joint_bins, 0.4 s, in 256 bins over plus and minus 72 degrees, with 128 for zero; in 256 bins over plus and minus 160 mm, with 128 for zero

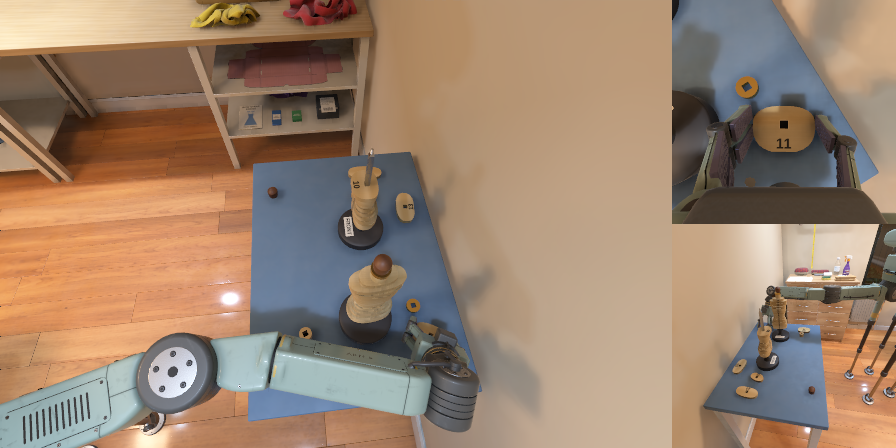R joints 0 92 98 39 114 81 99, 988 -152 804, 41 33 -85, 63 -78 0, 79. Torso joints 603. Base. Camera 733 -178 1518, 25 44 -86, 87 -48 1

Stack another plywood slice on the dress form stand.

125 131 128 138 127 132 123 155 128 128 128 128
